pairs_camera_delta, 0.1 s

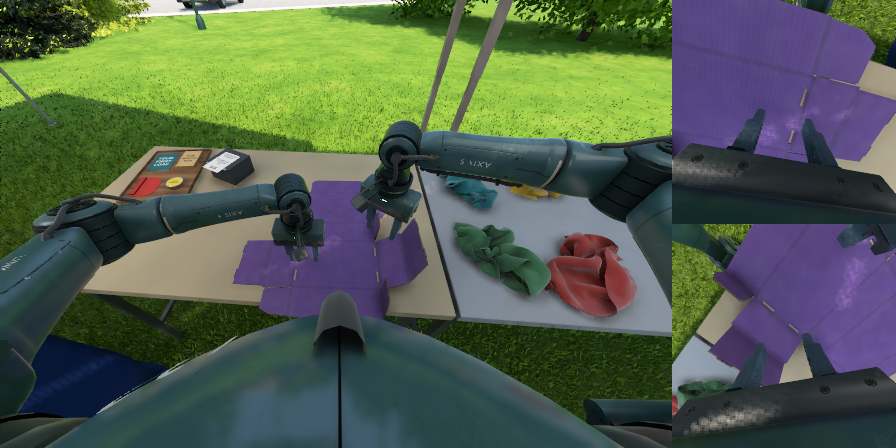R 106 10 521, 1 66 75, -80 -44 40, 49. L -82 82 577, 0 66 75, -100 -2 2, 50. Base. Head 1 49. Camera 551, 0 -66 -75

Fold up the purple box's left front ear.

R: position x=-6 y=+5 z=+5 rotation rx=+0.0 ry=+9.6 rz=+10.9 grip=+36 | L: position x=-21 y=+9 z=-16 rotation rx=-0.1 ry=+0.0 rz=+0.0 grip=-35 | base forward=+0 left=+0 turn_left=+0.0
